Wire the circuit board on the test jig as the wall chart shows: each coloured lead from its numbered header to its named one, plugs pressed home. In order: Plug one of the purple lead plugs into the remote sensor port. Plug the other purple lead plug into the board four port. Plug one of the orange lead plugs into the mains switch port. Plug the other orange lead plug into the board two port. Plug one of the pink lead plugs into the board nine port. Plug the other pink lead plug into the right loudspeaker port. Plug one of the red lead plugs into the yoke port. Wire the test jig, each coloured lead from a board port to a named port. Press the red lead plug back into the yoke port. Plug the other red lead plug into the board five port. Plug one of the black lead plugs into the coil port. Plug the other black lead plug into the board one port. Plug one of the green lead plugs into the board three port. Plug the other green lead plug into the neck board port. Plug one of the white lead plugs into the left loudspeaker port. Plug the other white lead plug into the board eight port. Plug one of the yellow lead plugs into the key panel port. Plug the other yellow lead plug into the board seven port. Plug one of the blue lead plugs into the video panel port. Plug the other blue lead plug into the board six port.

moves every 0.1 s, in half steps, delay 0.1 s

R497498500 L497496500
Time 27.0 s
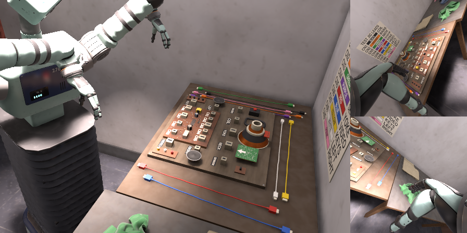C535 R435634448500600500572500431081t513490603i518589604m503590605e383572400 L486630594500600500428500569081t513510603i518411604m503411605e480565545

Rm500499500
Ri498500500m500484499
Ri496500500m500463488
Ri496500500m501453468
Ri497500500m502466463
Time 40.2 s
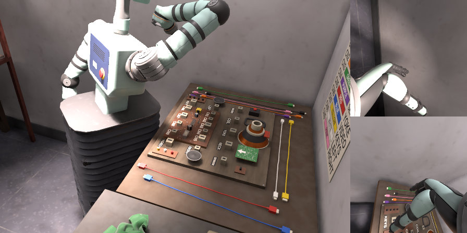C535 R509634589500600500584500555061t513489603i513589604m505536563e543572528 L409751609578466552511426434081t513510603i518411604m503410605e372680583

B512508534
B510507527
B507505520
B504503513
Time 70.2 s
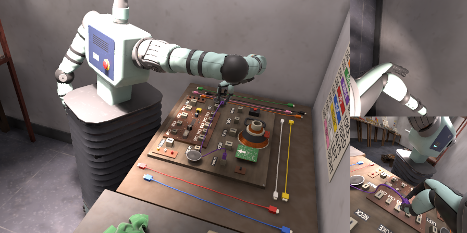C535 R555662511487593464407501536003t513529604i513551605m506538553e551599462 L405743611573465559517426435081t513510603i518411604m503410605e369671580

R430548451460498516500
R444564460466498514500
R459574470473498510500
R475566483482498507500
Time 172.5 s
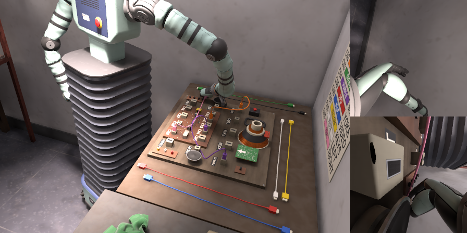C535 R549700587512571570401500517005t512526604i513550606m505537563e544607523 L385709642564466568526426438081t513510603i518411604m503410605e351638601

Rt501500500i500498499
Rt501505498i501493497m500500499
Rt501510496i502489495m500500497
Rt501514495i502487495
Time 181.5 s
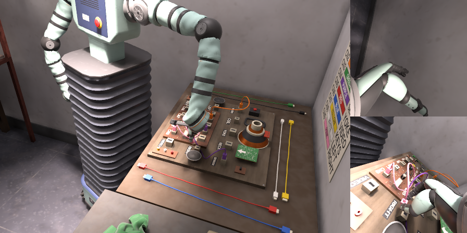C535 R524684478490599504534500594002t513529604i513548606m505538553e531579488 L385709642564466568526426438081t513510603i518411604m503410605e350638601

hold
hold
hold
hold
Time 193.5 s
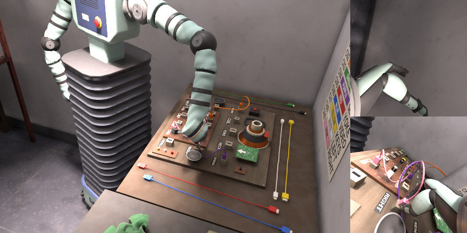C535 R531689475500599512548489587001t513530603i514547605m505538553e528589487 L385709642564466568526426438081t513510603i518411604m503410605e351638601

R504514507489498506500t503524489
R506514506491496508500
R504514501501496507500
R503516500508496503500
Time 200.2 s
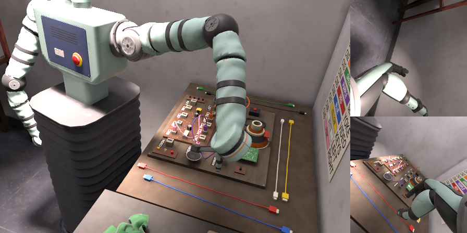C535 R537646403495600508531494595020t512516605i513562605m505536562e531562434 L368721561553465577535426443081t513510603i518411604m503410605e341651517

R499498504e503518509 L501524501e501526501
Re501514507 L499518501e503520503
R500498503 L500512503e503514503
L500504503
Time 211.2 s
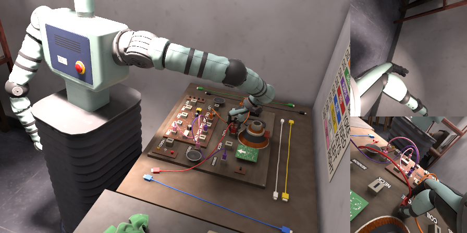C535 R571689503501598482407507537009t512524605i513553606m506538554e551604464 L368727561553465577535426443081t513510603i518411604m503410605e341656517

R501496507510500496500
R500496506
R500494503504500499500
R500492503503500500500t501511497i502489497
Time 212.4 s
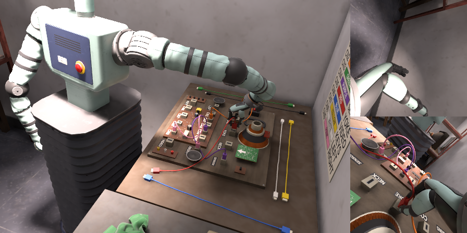C535 R573686506503599488407507537009t512524605i513554606m506538554e551603464 L368727561553465577535426443081t513510603i518411604m503410605e341656517

R499498501
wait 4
R497496500
hold
hold
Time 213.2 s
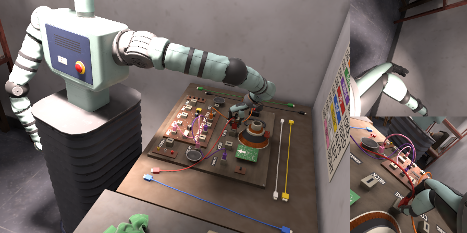C535 R573687506503599488407507537009t512524605i513554606m506538554e551603464 L368727561553465577535426443081t513510603i518411604m503410605e341656517

hold
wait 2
R499496501504498507500
R500496500510496516500
R500496500512496519500
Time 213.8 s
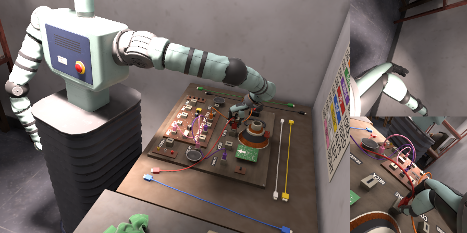C535 R573687506499600490407502536009t512524605i513554606m506538554e551605465 L368727561553465577535426443081t513510603i518411604m503410605e341656517

R500498500511498517500
R500502500506498511500
R499504501
R499504501
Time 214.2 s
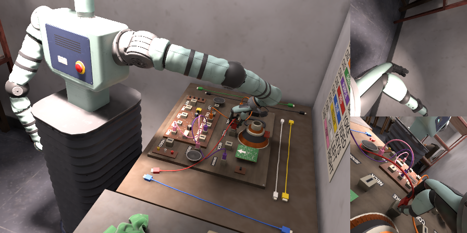C535 R573687506488599497406490534009t512524605i513554606m506538554e551608468 L368727561553465577535426443081t513510603i518411604m503410605e341656517

R497504500
R497502500
Rt501512497i502488496
Rt501513497i502486496
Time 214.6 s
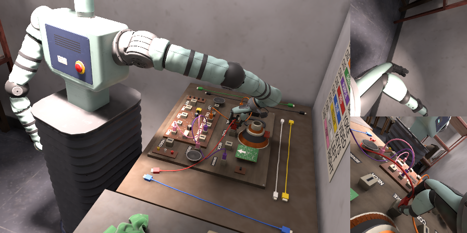C535 R573688506488599497406490534009t512524605i513553606m506538554e551609469 L368727561553465577535426443081t513510603i518411604m503410605e341656517

Rt501515496i502485495m500500499
Rt502519494i503481493
R497500500500502500500t503529489i505472488
R497502500t505536483i507466481
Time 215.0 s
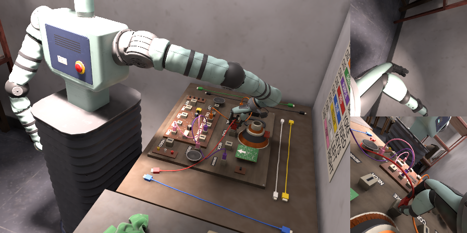C535 R573688506488599497407490534009t512524605i513553606m506538553e551609468 L368727561553465577535426443081t513510603i518411604m503410605e341656517

R499504499503502500500i507466481
R500506497504500501500
R499508499501500499500
R496510501494502497500
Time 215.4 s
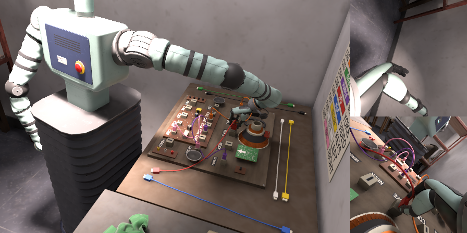C535 R573688506488599499407489535008t512524605i513552606m506538553e550609468 L368727561553465577535426443081t513510603i518411604m503410605e341656517

R499512501493500504500
R503514500497500511500
R503516500501500513500
R500516497507500510500
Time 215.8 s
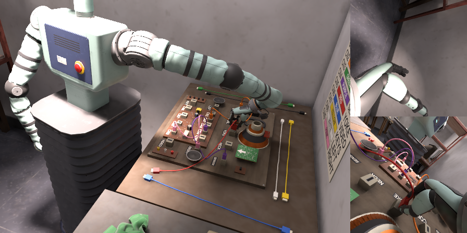C535 R573689506484599497408486536008t512524605i513552606m506538553e550612473 L368727561553465577535426443081t513510603i518411604m503410605e341656517

R497516497506500500500
R493514498502500490500
R492514500496500487500
R493514501492498491500
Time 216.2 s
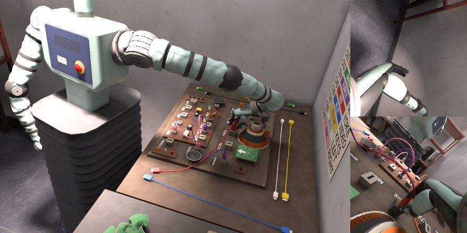C535 R573690506486599500408487536008t512525605i513552606m506538553e550611469 L368727561553465577535425443081t513510603i518411604m503410605e341656517

R497514500493498501500
R500512500496498510500
R500512500500498506500
R497512497503498500500
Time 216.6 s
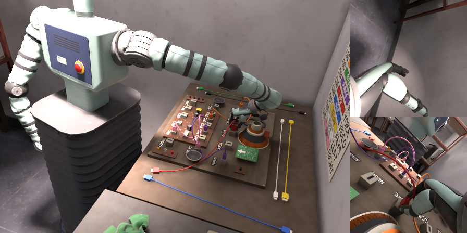C535 R573690507485599497407487535007t512525605i513552606m506538553e550612472 L368727561553465577535425443081t513510603i518411604m503410605e341656517

R497512497501500499500
hold
hold
R499506499 L501498501
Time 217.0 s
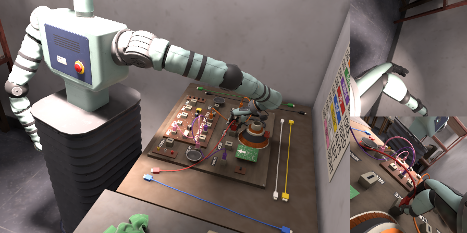C535 R573690506486599498407488535007t512525605i513553606m506538553e550612471 L368727561553465577535425443081t513510603i518411604m503410605e341656517

R497500500t504526489i505475488m500500502
R497498500500500500500t502507497i502494497m500498504
R497494500t501493499i500508499m499499508
R497478500t501491500i500509500
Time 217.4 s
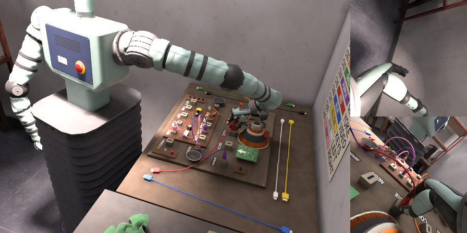C535 R573690506486599498407488535010t512523604i513555605m506536558e550611470 L369727561553465577535426443081t513510603i518411604m503410605e341656517

R497456500t501491501i500509500
R497426500t500495500i499505500m500500502
R497400500t500499500i500501500m500500501
R496386499
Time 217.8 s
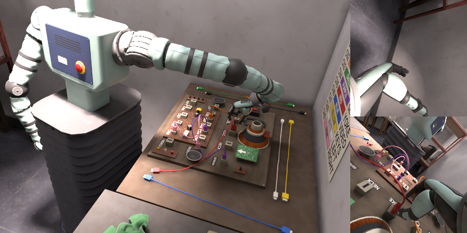C535 R573675506487599498407488535021t513516604i513563605m505536562e551600464 L368727561553465577535426443081t513510603i518411604m503410605e341656517

R493380498i500499500
R486382500500498503500
R479392498
R472430497
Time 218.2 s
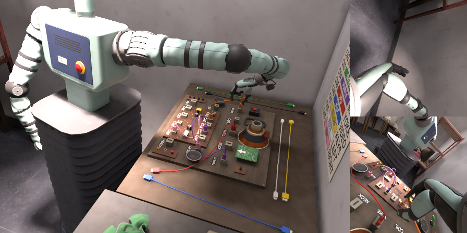C535 R570650506487599498407488535021t513516604i513563605m505536562e549586456 L368727561553465577535426443081t513510603i518411604m503410605e341656517

R472470497
R482492498
hold
hold
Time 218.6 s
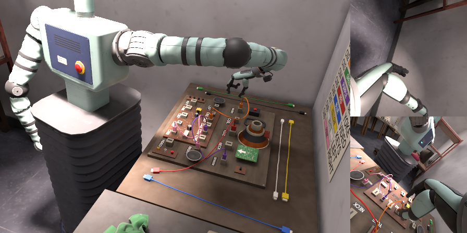C535 R566647505486599498407488535021t513516604i513563605m505536562e547583453 L368727561553465577535426443081t513510603i518411604m503410605e341656517

hold
hold
hold
R499496501 B500500498
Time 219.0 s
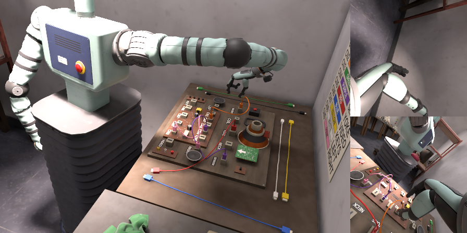C535 R566647505486599498407487535021t513516604i513563605m505536562e547583454 L368727561553465577535426443081t513510603i518411604m503410605e341656517

B500500492
B500499481
B501499469
B501499459
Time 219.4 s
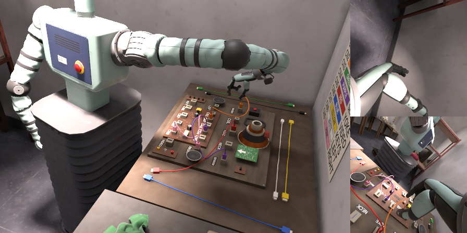C535 R566647497486599498409487540021t513516604i513563605m505536562e544583447 L372727564557465574531426441081t513510603i518411604m503410605e342656522

B501498450
B501498441
B502498434
B502497429
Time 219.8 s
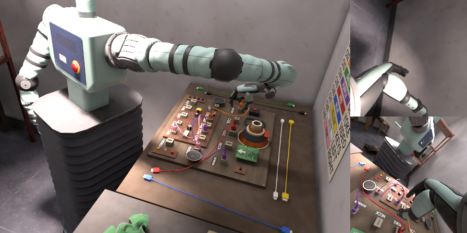C535 R563647472485599501418487555021t513516604i513563605m505536562e533583426 L384727572570465563520426436081t513510603i518411604m503410605e347656536

B502497426
B502497423
B502497423
B501498425
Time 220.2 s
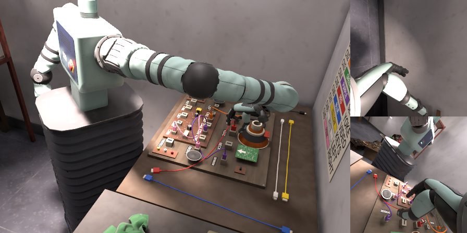C535 R553647440486599504433487573021t513516604i513563605m505536562e513583402 L402727579582465545505426433081t513510603i518411604m503410605e358656552

B501498429
B502497434
B502498442
B501498450
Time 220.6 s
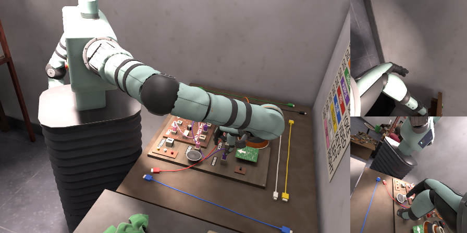C535 R538647415487599507449487585021t513516604i513563605m505536562e491583386 L418727582590465527491426434081t513510603i518411604m503410605e370656564

B501498459
B501499469
B500500480
B500500491
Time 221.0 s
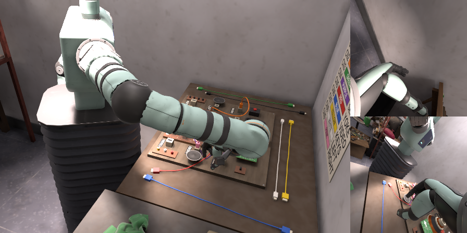C535 R529647403488599509458487590021t513516604i513563605m505536562e479583380 L426727582592465518485426435081t513510603i518411604m503410605e376656569

hold
hold
hold
hold
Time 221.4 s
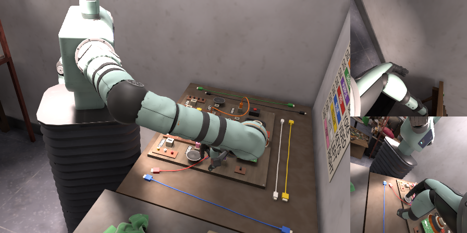C535 R528647403488599508458487590021t513516604i513563605m505536562e479583380 L426727582592465518485426435081t513510603i518411604m503410605e376656570

hold
R496486507500492497500
R491478514501480496500
R481476524504462490500
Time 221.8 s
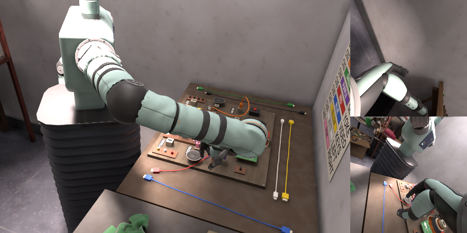C535 R527645404489599508451488586021t513516604i513563605m505536562e478582380 L426727582592465518485426435081t513510603i518411604m503410605e376656570

R473478535507444487500
R467484541509436486500
R467492543512432486500
R465496545514430489500
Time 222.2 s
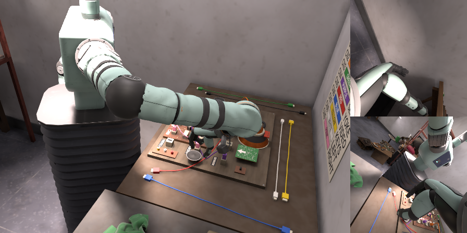C535 R521642413496599512416490554021t513516604i513563605m505536562e478580380 L426727582592465518485426435081t513510603i518411604m503410605e376656570

R465500545516430490500
R467504543517432492500
R467508543518432496500
R467512546518430499500
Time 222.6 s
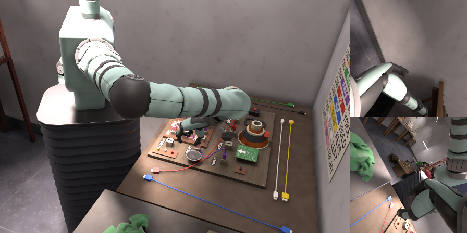C535 R513643422493597522400493502021t513516604i513563605m505536562e481581381 L426727582592465518485426435081t513510603i518411604m503410605e376656570

R467516546518430499500
R468522545518432502500
R468526545518432504500
R468532545517432509500
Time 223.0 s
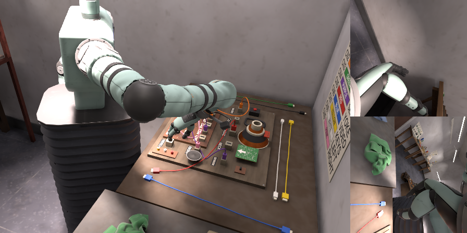C535 R506648432478593528414495449021t513516604i513563605m505536562e488585385 L426727582592465518485426435081t513510603i518411604m503410605e376656570

R471536545515432510500
R472544546514432512500
R471552545513434513500
R474564542511436514500
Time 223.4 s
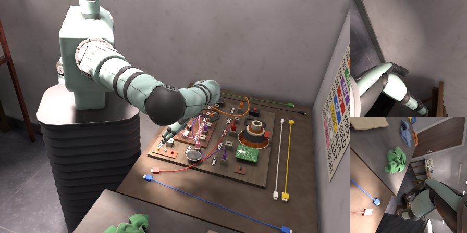C535 R498659442456587521452497412021t513516604i513563605m505536562e501594394 L426727582592465518485426435081t513510603i518411604m503410605e376656570

R475576541510438513500
R478590535507444513500
R483600528506452511500
R490588518504468507500
